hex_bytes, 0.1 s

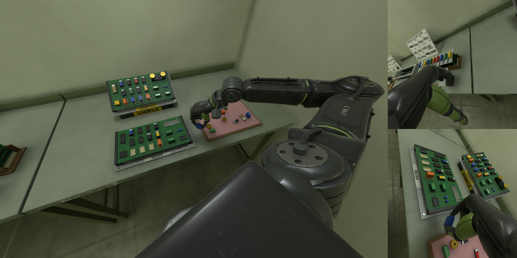R 25 438 384, 2 100 -2, -91 3 40, 11, tips 15 29 124, 15 66 125, 7 44 63, -10 41 57, -22 41 52. L -553 261 33, 1 100 0, 74 -1 -67, 96, tips 15 12 123, 21 -106 124, 4 -106 125, -13 -107 122, -28 -104 102. Base. Head -36 51. Camera 525, 0 77 63, 100 0 0

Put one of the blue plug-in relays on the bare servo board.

8F18C37FE8147F4941FFF800800800800800800800800800800800800800800800800800800800800800000800800800800800800800800800800800800800800800800800800800800
